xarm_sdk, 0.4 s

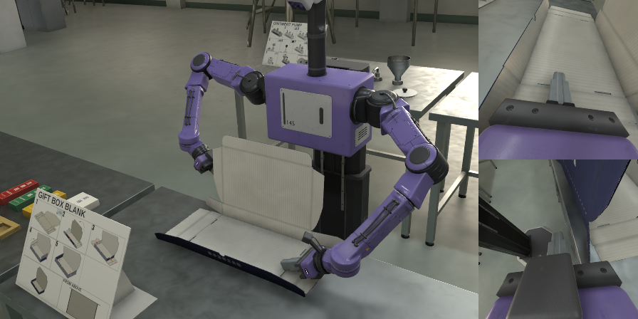R 281 -253 888, 6 82 -57, 100 -6 2, 0. L 502 154 819, 3 -90 -43, -100 -3 -1, 0. Base. Camera 1508 857 1776, -69 -58 -44, -61 79 -8
right.set_servo_cartesian([281.1, -252.8, 888.0, 177.7, -55.3, 88.5])
right.set_gripper_position(0)
left.set_servo_cartesian([501.7, 154.1, 819.4, -178.0, -64.4, -90.3])
left.set_gripper_position(0)
base.move(0.0, 0.0, 0.0)

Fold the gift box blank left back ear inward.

right.set_servo_cartesian([290.4, -273.1, 839.5, 189.3, -27.8, 88.7])
left.set_servo_cartesian([500.6, 154.9, 806.6, -179.4, -62.8, -89.2])
